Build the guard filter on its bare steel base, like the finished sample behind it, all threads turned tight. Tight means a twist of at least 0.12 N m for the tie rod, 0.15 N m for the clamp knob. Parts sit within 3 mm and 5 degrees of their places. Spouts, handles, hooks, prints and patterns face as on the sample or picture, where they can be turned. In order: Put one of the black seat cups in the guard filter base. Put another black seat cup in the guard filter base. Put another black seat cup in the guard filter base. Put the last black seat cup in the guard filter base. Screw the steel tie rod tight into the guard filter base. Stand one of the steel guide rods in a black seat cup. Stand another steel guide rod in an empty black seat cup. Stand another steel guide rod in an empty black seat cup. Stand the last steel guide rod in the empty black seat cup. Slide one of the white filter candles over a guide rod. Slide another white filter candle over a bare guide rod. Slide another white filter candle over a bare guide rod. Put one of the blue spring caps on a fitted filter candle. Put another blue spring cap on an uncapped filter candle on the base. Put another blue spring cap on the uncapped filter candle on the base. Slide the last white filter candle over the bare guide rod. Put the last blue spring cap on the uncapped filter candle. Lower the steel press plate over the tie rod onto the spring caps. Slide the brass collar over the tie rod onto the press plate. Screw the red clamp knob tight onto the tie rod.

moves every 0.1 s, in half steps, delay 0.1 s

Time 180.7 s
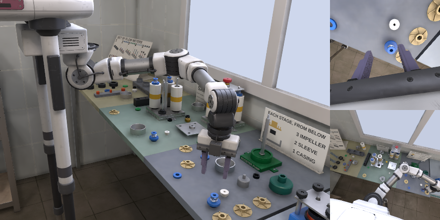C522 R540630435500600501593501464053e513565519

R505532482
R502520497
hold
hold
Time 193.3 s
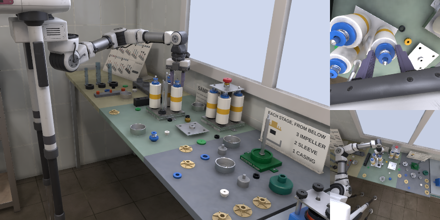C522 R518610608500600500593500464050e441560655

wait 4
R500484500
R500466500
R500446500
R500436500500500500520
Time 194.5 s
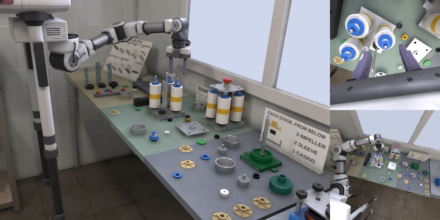C522 R518591608501600500593499464069e440550653

R494476596503506499500
R493496606504506497500
R493512611504506497500
R494520609505506498500
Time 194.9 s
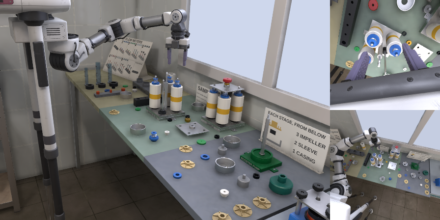C522 R516587627502600501592499461070e432550658

R494524609504506500500
R495526607504506500500
R493530606504506497500
R493532606504506497500
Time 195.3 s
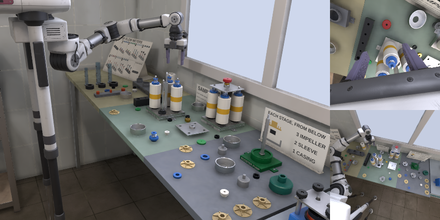C522 R515592649502600504590500457070e427554662

R493534606504504497500
R494536604505504498500
R493540602505506498500
R493542602504506497500
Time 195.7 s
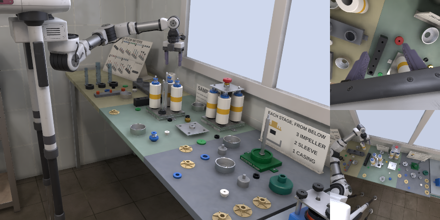C522 R514599670503600506588500453070e423558665

R495544603504506497500
R495546598503506499500
R496542585503504499500
R497538567503504499500
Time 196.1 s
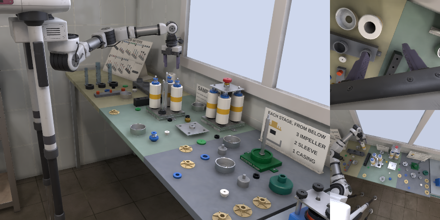C522 R513608690505600507586500450070e423563666

R497532546
R498524531503502499500
R498514515
hold
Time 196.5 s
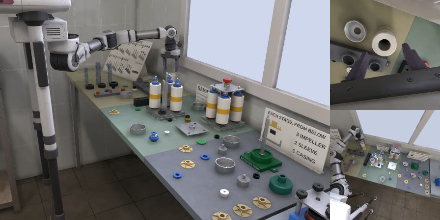C522 R512614699505600508586500448070e424565666

hold
hold
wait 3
R503498499
hold
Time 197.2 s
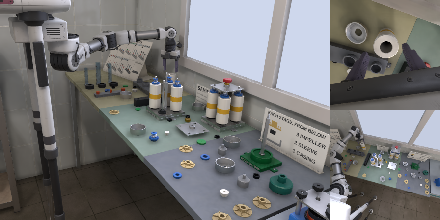C522 R512614699505599509586500448070e424565666

hold
hold
R498514499
R499530497
R501542498
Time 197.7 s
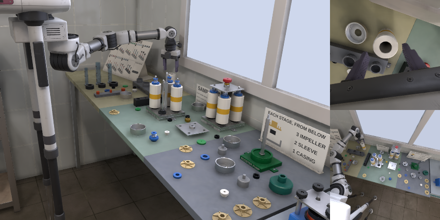C522 R512615698505599509586500448070e423567666

R502540501
R503538504
R503532504
R502520501
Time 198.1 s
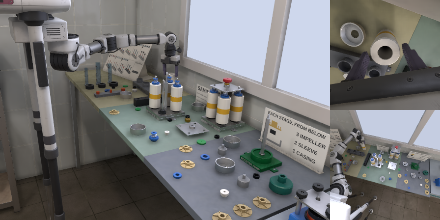C522 R513623699505599509586500448070e424570667

hold
hold
R500500500500500500483
hold
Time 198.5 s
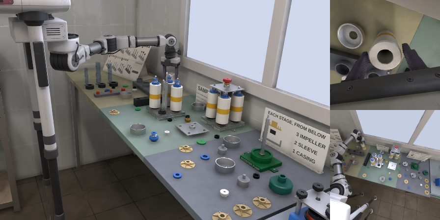C522 R513625699506599509586500448070e423571667

hold
hold
hold
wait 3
R498486499
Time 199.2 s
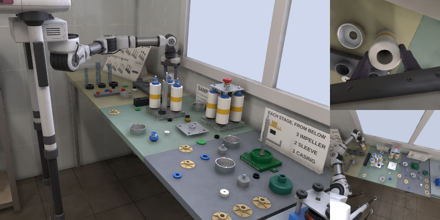C522 R513625699506599509586500448056e424571667

R498472499
R497454496
R498446495
R498436495
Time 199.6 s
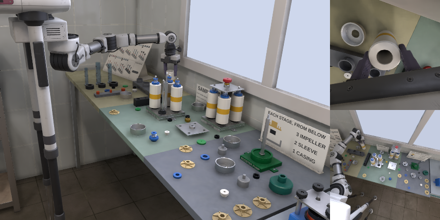C522 R512617698505599509586500448056e423567666

R498432492
R494426474500498500500
R493424450500496500500
R491422431500494500500
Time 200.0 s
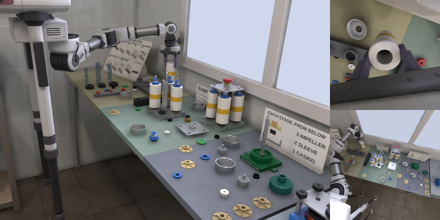C522 R511603693505599509586500449056e422560666

R491426419500494500500
R489432413498494499500
R489436409498494499500e490472497
R489438409499494502500
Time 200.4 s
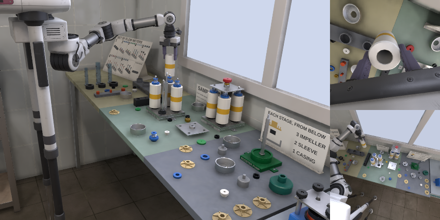C522 R509589676506599509588499453056e418552665

R488440406499492502500
R489442405499492502500
R488444404498492499500
R489446402498494499500
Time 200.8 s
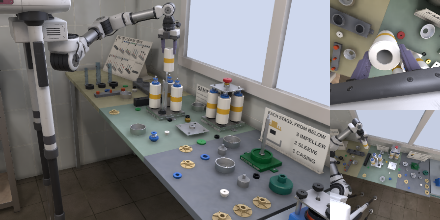C522 R507577657505599510591500458056e419545663

R489448402498494499500
R490452400499494502500
R488454399499492502500
R489458397500492500500
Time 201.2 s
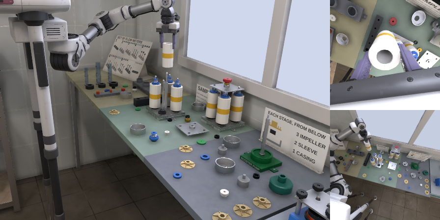C522 R505568638504599510593500462056e421538659

R487460396500492500500
R486466394498492499500
R486474394497492501500
R487490392499492502500
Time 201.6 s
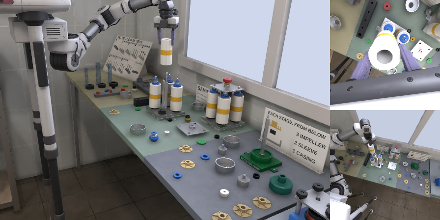C522 R502561616504599510595499468056e425532653

R489506397499492502500
R491530419500494500500
R494546446
R497548473
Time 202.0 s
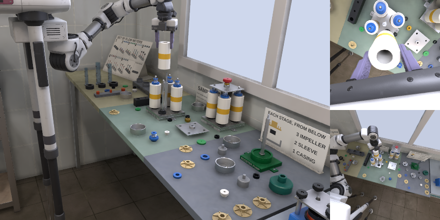C522 R500565600503599510596500472056e430530649

R499538486
R500520496
hold
R500498500500498500500
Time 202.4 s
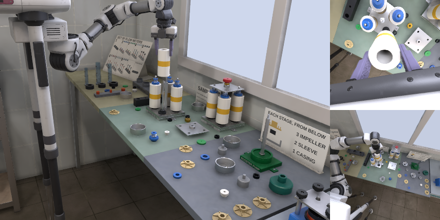C522 R500571598503599510596500472056e431532650

hold
hold
hold
R501514503
R503528504
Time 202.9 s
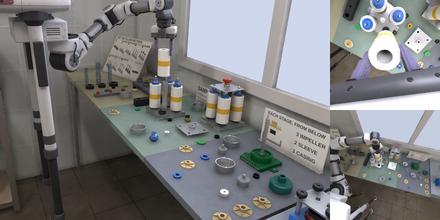C522 R500571598503599510596500472056e431532650

R503538504
R502542501
R500556500
R500570500
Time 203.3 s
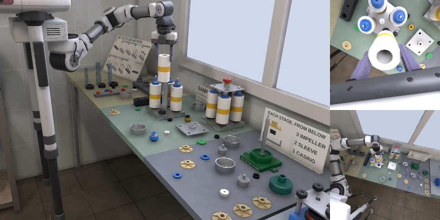C522 R500580598503599510596500472056e432536652

R500588500
R500596500
R500596500
R500586500
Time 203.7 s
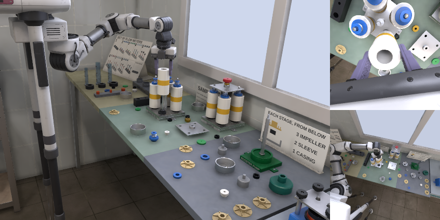C522 R500599599503599510596500473056e433544655

R499574497
R499562497
R500548500
R499538502
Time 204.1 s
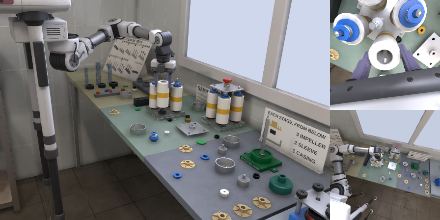C522 R500612598503599510596500472056e435550657

R500530500
R500526500
R500516500
hold
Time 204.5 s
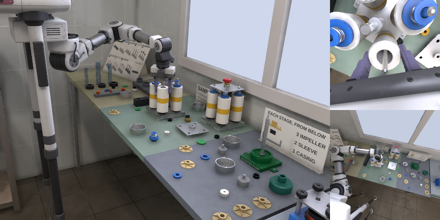C522 R500617598503599510596500472056e435552657

R500500500
hold
hold
R500500500500500500512
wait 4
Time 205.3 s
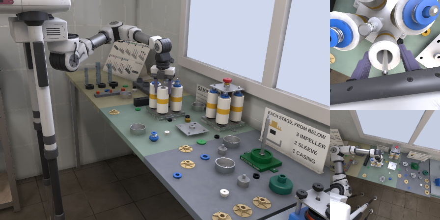C522 R500617598503599510596500472066e435552657

hold
hold
hold
R500486500
R500468500
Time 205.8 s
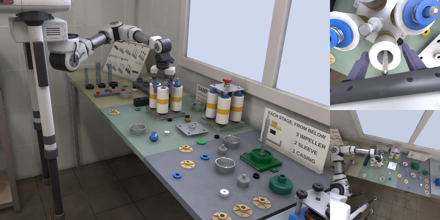C522 R500617598503599510596500472068e435552657

R500450500
R500444496500500500484
R497448473
R494458446497500501500
